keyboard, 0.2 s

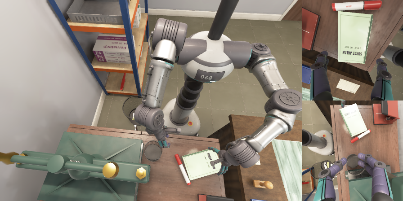R 49 516 106, 35 92 -18, -11 -15 -98, 19, tips 0 -16 96, 8 15 97, -8 14 97. L 254 626 45, -11 99 -4, -24 1 97, 83, tips 0 50 96, 8 -49 97, -8 -49 97. Camera 700, -1 89 46, 100 1 0

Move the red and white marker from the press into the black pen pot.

R> d14 f23 e8 l3 z6
